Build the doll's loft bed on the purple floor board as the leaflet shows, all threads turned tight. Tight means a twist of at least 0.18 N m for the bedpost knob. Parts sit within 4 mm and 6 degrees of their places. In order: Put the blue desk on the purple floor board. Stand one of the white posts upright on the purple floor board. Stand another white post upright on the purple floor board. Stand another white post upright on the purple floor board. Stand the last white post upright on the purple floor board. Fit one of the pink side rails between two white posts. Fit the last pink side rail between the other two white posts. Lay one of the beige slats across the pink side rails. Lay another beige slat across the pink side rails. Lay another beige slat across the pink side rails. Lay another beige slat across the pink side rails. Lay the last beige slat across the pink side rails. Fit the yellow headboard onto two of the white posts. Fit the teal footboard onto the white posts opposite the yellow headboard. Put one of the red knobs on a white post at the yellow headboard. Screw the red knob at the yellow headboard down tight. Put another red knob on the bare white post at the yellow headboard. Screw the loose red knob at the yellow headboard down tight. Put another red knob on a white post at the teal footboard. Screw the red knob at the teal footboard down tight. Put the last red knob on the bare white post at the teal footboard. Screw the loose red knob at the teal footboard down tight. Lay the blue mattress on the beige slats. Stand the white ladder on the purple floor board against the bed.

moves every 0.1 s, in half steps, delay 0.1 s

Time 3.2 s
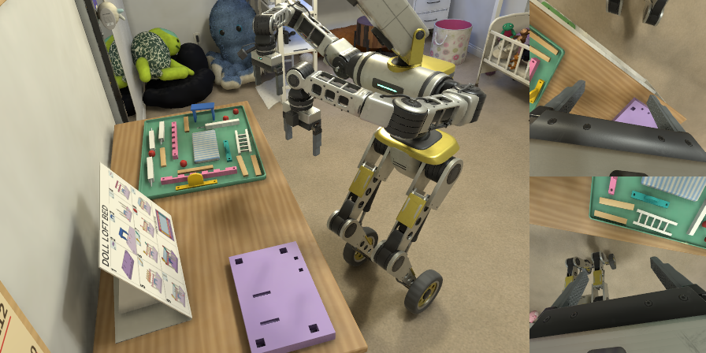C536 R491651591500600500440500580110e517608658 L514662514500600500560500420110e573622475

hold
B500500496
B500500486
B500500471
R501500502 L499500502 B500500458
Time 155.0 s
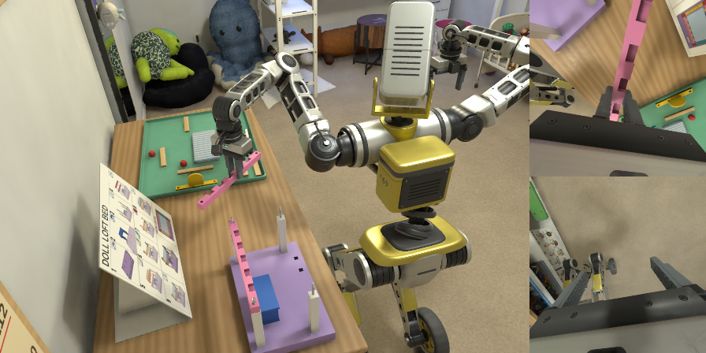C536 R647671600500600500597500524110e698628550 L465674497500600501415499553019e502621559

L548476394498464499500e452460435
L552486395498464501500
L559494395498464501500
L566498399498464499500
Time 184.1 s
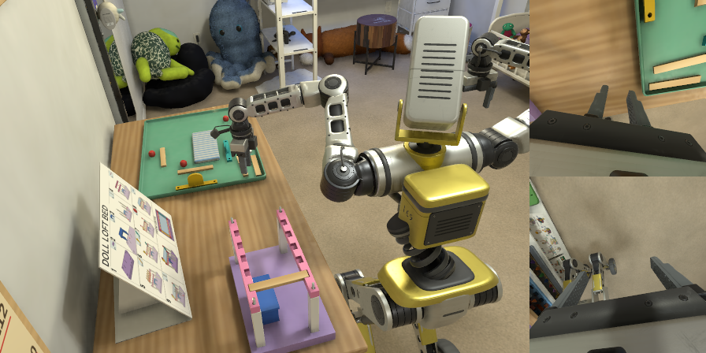C536 R656671564500600500598500522110e706628513 L468698540500600499531501595034e540632537

L484530586502568501500
L484530588502568501500
L484530588502568499500
L483530584500566500500
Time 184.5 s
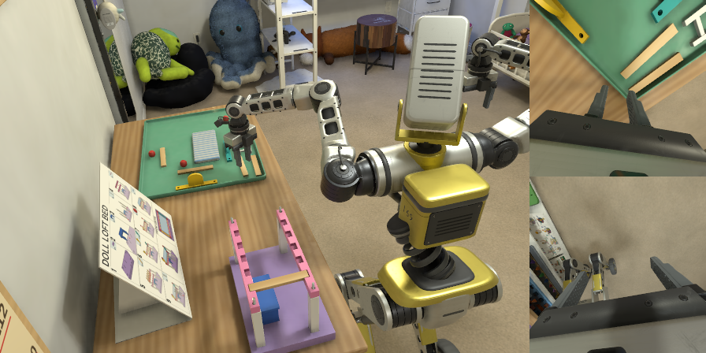C536 R656671564500600500598500522110e706628513 L465704557500600500570500571034e534637538

L486528573501558502500
L488524560502546501500
L492524542502532499500
L493524525502520499500
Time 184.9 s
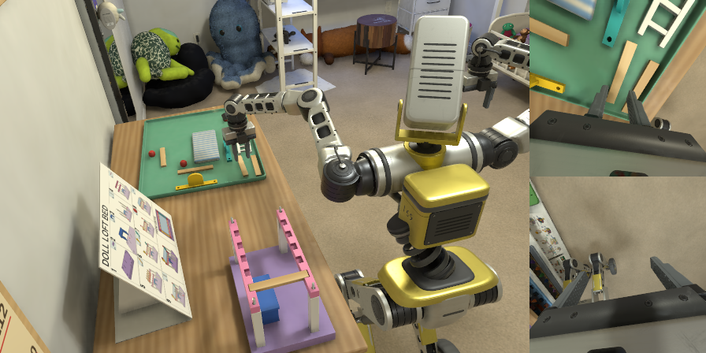C536 R656671564500600500598500522110e706628513 L462710574500600500595500531034e525643540

L495518512500510500500
L497512505500504500500
hold
hold
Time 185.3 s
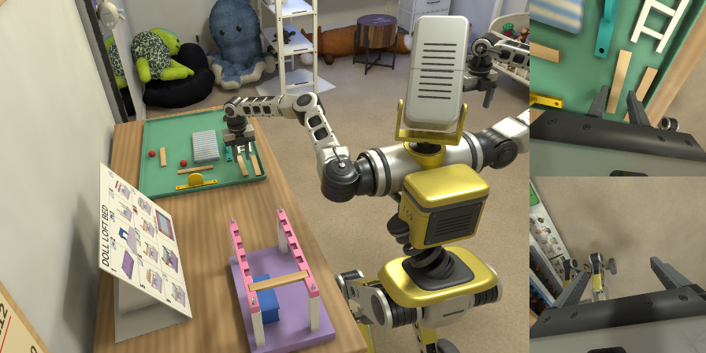C536 R656671564500600500598500522110e706628513 L461714577500600499597500524034e521647540

hold
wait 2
L500512500501500502500
L498522499
L498528499
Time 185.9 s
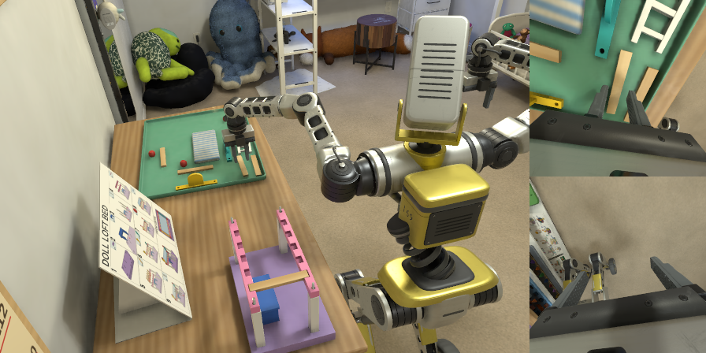C536 R656671564500600500598500522110e706628513 L461715577500600500597500524034e522647540

L500526500
L500520500
L500512500
hold
